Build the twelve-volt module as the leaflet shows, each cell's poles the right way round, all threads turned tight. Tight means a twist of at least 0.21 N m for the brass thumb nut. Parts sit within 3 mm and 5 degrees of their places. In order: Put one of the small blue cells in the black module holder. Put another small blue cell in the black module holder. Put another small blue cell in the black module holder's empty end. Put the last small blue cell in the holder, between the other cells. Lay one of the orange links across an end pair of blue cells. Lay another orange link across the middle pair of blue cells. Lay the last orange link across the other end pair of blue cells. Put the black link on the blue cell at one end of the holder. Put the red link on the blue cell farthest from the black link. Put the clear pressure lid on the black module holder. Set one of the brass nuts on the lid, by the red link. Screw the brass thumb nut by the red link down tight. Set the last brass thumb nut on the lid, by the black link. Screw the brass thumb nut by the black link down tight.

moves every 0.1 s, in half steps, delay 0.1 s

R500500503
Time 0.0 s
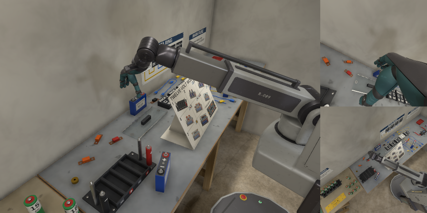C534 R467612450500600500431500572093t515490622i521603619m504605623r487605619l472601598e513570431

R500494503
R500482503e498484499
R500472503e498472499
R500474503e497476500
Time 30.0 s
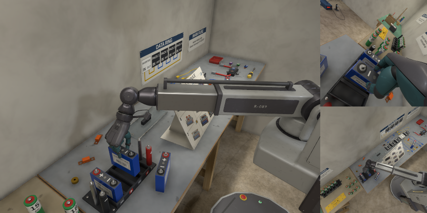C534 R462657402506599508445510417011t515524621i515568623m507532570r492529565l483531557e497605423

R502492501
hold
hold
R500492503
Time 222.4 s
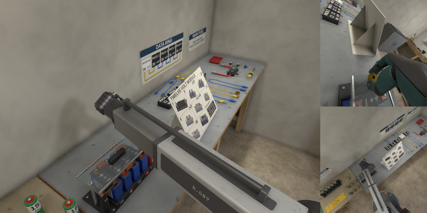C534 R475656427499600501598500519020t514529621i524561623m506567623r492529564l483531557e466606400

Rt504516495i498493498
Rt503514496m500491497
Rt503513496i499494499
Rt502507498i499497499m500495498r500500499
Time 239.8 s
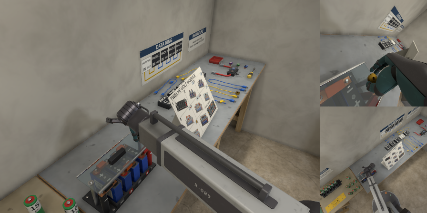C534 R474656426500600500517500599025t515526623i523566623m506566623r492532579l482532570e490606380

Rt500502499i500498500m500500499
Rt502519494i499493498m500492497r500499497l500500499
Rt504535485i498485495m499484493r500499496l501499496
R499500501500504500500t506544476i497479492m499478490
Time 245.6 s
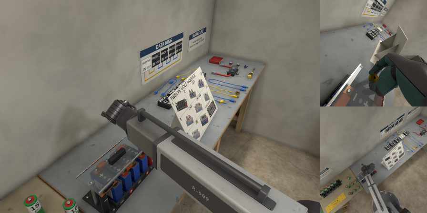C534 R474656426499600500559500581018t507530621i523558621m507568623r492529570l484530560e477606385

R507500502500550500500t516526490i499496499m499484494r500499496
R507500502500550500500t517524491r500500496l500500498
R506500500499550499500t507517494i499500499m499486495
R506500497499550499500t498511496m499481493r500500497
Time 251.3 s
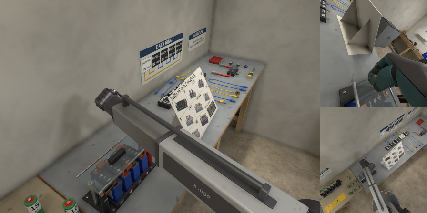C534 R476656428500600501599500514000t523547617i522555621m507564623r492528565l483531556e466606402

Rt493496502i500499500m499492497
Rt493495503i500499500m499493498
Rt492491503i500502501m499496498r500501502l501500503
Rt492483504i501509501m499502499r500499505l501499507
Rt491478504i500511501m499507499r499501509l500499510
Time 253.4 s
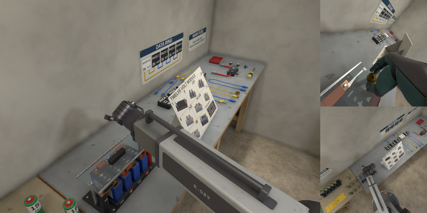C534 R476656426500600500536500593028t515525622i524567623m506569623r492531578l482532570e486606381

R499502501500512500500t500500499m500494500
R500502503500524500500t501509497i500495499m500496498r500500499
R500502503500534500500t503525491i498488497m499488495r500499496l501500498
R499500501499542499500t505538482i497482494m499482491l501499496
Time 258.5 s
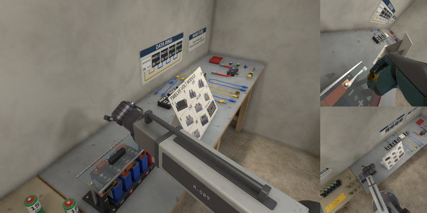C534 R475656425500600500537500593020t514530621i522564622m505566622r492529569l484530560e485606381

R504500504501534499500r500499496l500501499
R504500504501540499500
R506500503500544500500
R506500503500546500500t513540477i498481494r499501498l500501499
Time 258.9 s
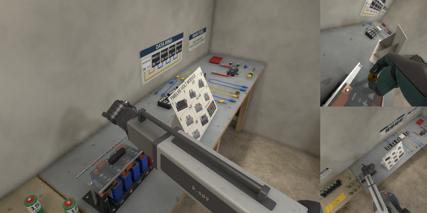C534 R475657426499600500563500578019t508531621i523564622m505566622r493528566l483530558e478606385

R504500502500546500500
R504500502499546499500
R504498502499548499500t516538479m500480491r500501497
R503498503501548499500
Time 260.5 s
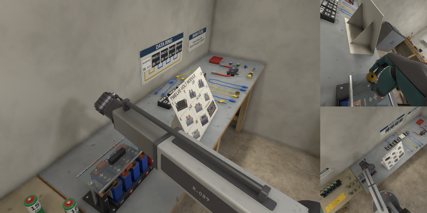C534 R476656426500600500596500527020t502529620i525565622m505564621r492529564l483531557e467606397

Rt502498500i500503500m500504500
Rt506492501i500508501m501509501r500500503l500499504
Rt511489501i500511501m501511501r500501506l500500504
Rt512491502m501507501l500500509
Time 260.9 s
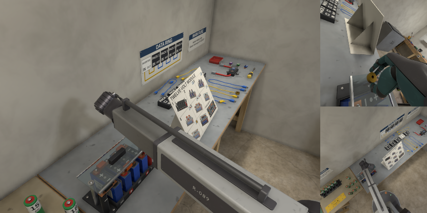C534 R476656426500600500596500527030t506525620i525570622m505570622r492529566l483531558e467606397

Rt507497501i499504500l500500505
Rt503501501m501499501r499500503l500501508
Ri499499500r499501503
Ri500498500r499501503l500502506
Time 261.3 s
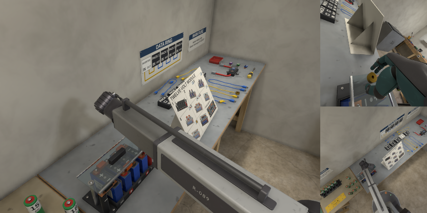C534 R476656426500600500596500527041t515520622i524576623m506575623r492530572l482531566e467606397

Rt500501500r500501503l500501502
R500496500r500501503l500501502
R500476500500498500500r500500502l501501502
R506454503500494500500r500500502
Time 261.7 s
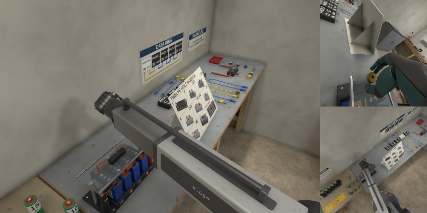C534 R476655426500600500596500527039t515521622i524575623m506574623r492531577l481532569e467604397

R540450512500486500500
R577458519500478500500l500500501
R598474525500476500500
R603488528500476500500
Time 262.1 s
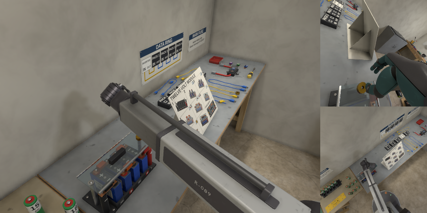C534 R490645429500600500591500541038t515521622i524574623m507574623r492531578l482532570e483597396

R605494529500476500500
R606498528501478499500
R608500527501478499500
R606498528501478499500
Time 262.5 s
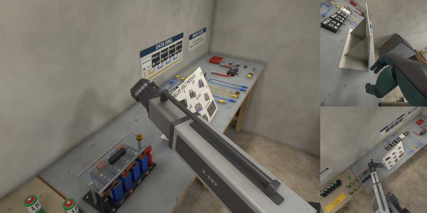C534 R511644435499600500584501555038t515521622i524574623m507574623r492531578l482532571e506596396

R603498528501478499500
R602500526500478497500
R584500521501482499500
R561500517500486500500
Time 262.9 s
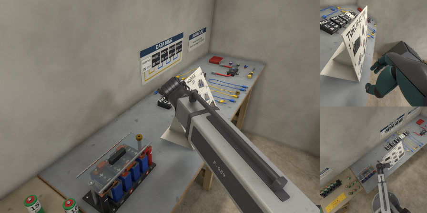C534 R534644440500600500573500568038t515521622i524574623m507574623r492531578l482532571e527596396

R532500511
R511500506501498499500
hold
hold
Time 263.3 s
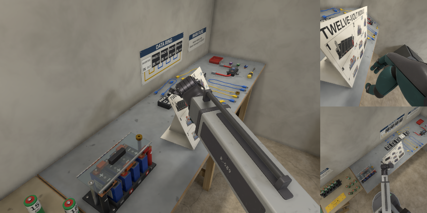C534 R540644442500600500570500572038t515521622i524574623m507574623r492531578l482532571e532596397

hold
B500498500
B501492500
B502483500
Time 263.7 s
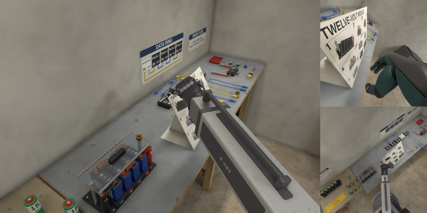C534 R541643443500600500570500572038t515521622i524574623m507574623r492531578l482532571e532596398

B503474500
B504465500
B505458500
B505451500
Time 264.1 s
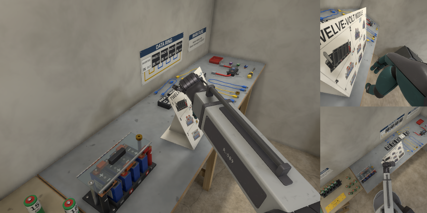C534 R546644454500600500570500572038t515521622i524574623m507574623r492531578l482532571e539596411

B506445500
B507440500
R500502503 B507437499
B507434499
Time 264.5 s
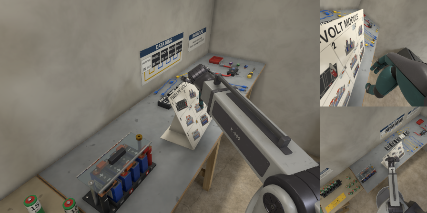C534 R560644480500600500570500571038t515521622i524574623m507574623r492531578l482532571e551596434

B507433500
B507432500
B507434500
B508436500
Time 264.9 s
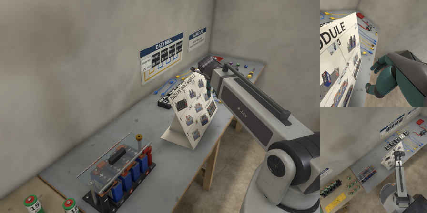C534 R574644507500600500570500571038t515521622i524574623m507574623r492531578l482532571e565596461

B507440500
B506446500
B505451500
B505457500
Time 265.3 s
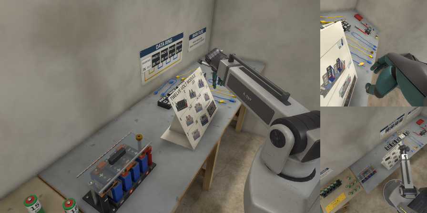C534 R585644527500600500570500571038t515521622i524574623m507574623r492531578l482532571e577596483

B504465500
B503473500
B502482500
B501491500
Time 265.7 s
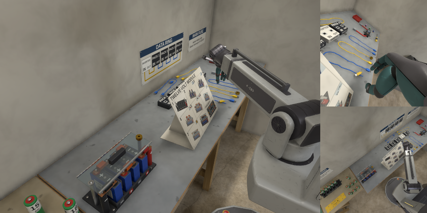C534 R591644540500600500570500571038t515521622i524574623m507574623r492531578l482532571e582596494

hold
hold
hold
hold
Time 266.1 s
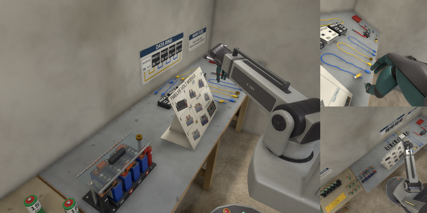C534 R592644540500600500570500571038t515521622i524574623m507574623r492531578l482532571e583596495

R520504519500494500500t500498500i500502500m500502499
R545508538500486500500t500497500m500503499
R570512556500480500500m500503500
R589516568500476500500i500501500
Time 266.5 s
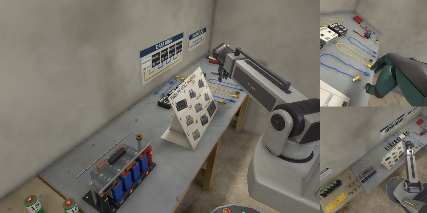C534 R599645546500600500565500576042t515519622i524576623m507576622r492531578l482532571e592597500

R594516574500476500500
R597516577501474499500
R596516575501474499500
R593518572501474499500
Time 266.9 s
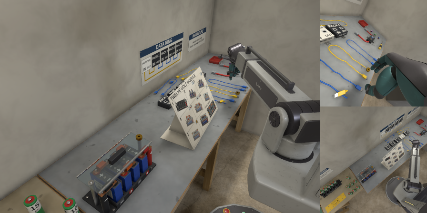C534 R620649562500600499549501587044t515518622i524577623m507578623r492531578l482532571e613600514

R590528569501474499500
R582538563501478499500
R559558547501484499500
R535574530501490499500
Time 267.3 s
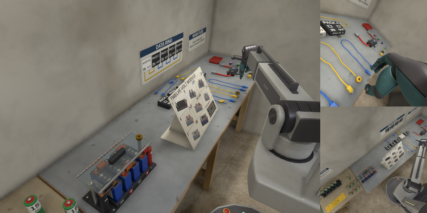C534 R639656577500600499533501594044t515518622i524577623m507578623r492531578l482532571e632608526

R515576513
R503564503500498500500
R497538500
R497512500
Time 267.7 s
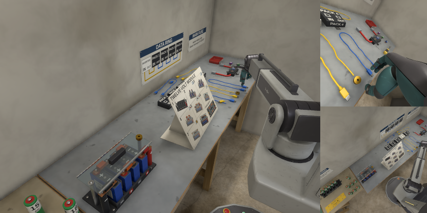C534 R642671579500600499529501596044t515518622i524577623m507578623r492531578l482532571e634619528

hold
hold
hold
R497500500
R496504501
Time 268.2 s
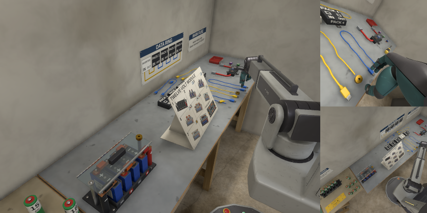C534 R642672579500600499529501596044t515518622i524577623m507578623r492531578l482532571e634619528

R488524505
R481546509
R480558508503500500500
R484558506
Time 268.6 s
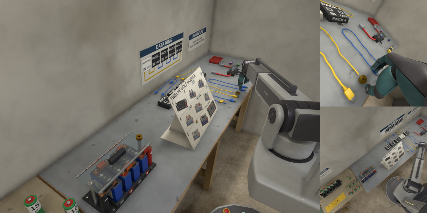C534 R639681581500600500529500596044t515518622i524577623m507578623r492531578l482532571e632627529

R491554502500500500500
R497546500
R497526500
R497510500
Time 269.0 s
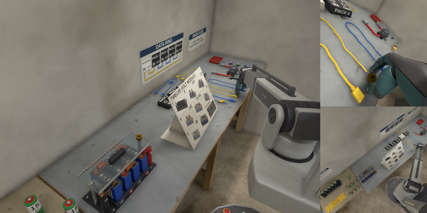C534 R638690581500600500529500596044t515518622i524577623m506578623r492531578l482532571e631635529

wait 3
Rt501503500i500497500m500496500
Rt501507500i500493500m500493500
Rt501510500i500490500m500489500
Rt501508499i499498500m500495499r500500499
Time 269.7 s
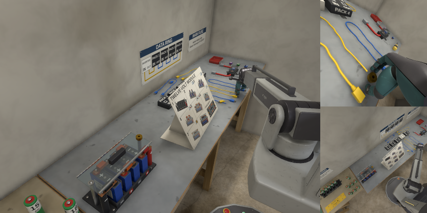C534 R638690581500600500529500596040t515519622i524572623m506576623r492531578l482532571e631635529

Rt503526492i498491498m499486495r500499496l501500497
Rt505539482i498482495m499477491l502499496
Rt505539479i498479494m499477490r500499496
Rt504533482i498479494m499478491r500499496l502499496
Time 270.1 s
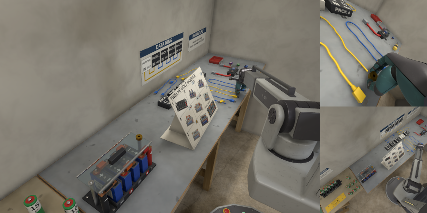C534 R638690581500600500529500596019t517534619i523566622m506569622r492531575l482532567e631635529

Rm499477491r500499496l502499496
Rr500499496
Rt503530484i498482494m501480492r500499496l501499496
R499484499t502525488i498485496m501484494r500499496l500499496
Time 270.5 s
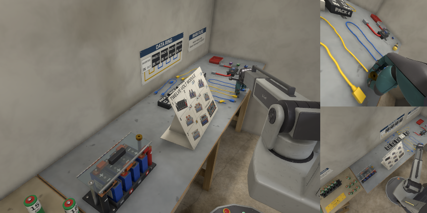C534 R638690581500600501529499596018t517533620i523566622m505568622r492529572l484530563e631635529

R499454499t501521491i498488497m501486495r500499496l500500497
R497412500t500514494i498492498m500489496r500499496l500500498
R497374500t499508497i499495499m500492498r500499496l501501498
R475358499500494500500t499509497r500500496
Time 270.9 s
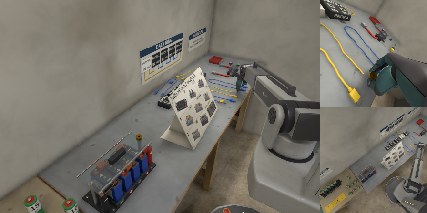C534 R638677581500600500529500596020t516532620i523566622m506568622r492528568l483530559e631620529

R439360499500486500500t500512496i499494499m499491497l500501499
R400384497500476500500t501517494i499492498m499489496l500501499
R360420495500464500500t502520492i499492498m500488495r499500497
R337448494500458500500t502521492i499491498
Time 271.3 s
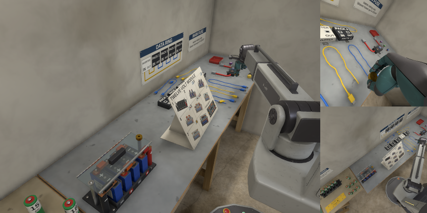C534 R622649580500600501516499599020t515531620i523565622m506568622r492528565l483531557e618599527

R329458493499458501500t502523491i499489497m500485495r500501498
R326464490499456501500
R326466490499456501500
R327466482499456501500t502521492i498491498m499486495
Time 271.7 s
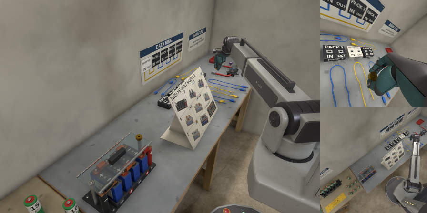C534 R585640578501600500483500599019t515532621i524564622m507568623r492529564l483531556e594591527

R330468471500456503500t502519493i498492498m499487495
R338476444500454503500t502517494i498493499m499488496
R351484411500452503500t502515495i499493499m500489496
R365492387499452501500t501514495i499494498m500490496
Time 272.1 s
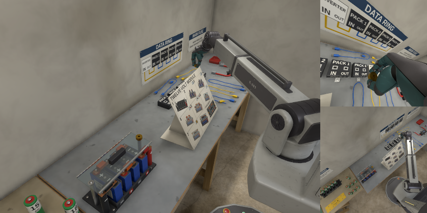C534 R550633569501600500451500587020t516531621i523565623m506567623r492529564l483531556e572586521

R371498376499452501500t501512496i499495499m500491497
R377502374499452501500t501511497i499496499m500493498
R380504371499452501500t501512496m500492497
R383502371499452501500t501513496
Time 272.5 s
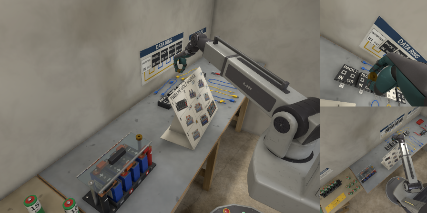C534 R522632541501600500424500564020t516531621i523565623m506568623r492529564l483531556e555586502

R380502368499452501500t501512496
R379502370497452503500
R380502371497452503500
R381502373499454501500
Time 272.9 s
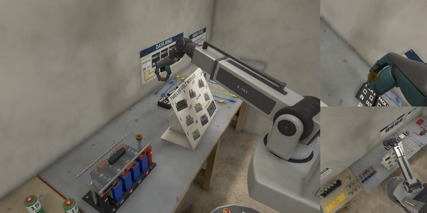C534 R497632512500600501406500533020t516531621i523565623m506567623r492529564l483531556e537586486

R380502371499452501500
R380502371497452500500
R380502371497452500500
R381504373497452503500
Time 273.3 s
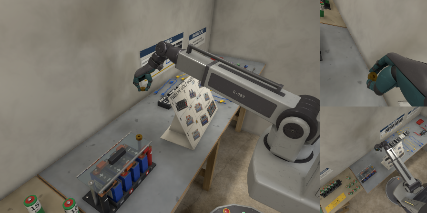C534 R471632484501600501400501498020t516531621i523565623m506567623r492529564l483531556e514586471

R382504370497452503500
R386504366499452501500
R395508361499452501500
R419514352497452500500
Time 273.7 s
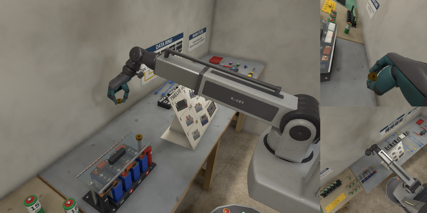C534 R446633454501600501408501462020t516531621i523565623m506567623r492529564l483531556e489586455

R454520339497452500500
R481522333497452503500
R497526327499450501500
R502526330497452500500
